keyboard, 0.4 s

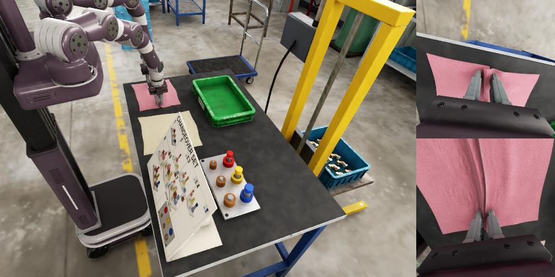R -227 846 1128, 0 100 1, 94 0 35, 15. L -302 846 1323, 0 100 0, 93 -1 36, 23. Base. Camera 1660, 4 70 71, 100 -5 0

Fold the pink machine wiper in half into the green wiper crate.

R> f1 x9 L> x13
